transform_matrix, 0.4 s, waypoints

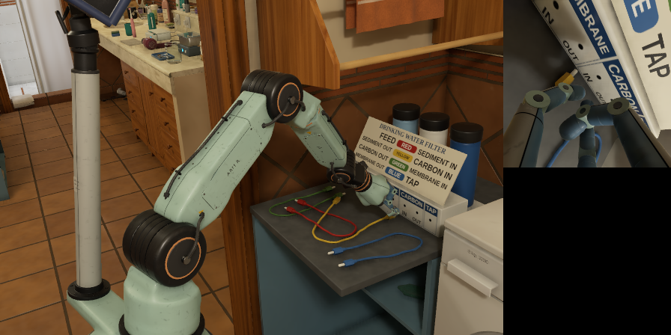R 690 -38 774, 69 -21 -69, 8 -93 36, 15, tips 0 -12 144, -17 -10 105, -13 8 147. Base. Camera -432 -716 1487, 60 69 -41, 73 -68 -7
matrix: 0.716 0.075 0.694 0.690 0.299 -0.931 -0.208 -0.038 0.631 0.356 -0.689 0.774; gripper: 0.015; thumb: 0.000 -0.012 0.144; index: -0.017 -0.010 0.105; middle: -0.013 0.008 0.147
base: 0.000 0.000 0.000

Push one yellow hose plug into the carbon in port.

matrix: 0.673 0.051 0.738 0.677 0.311 -0.925 -0.219 -0.019 0.671 0.377 -0.639 0.773; gripper: 0.014; thumb: 0.000 -0.009 0.141
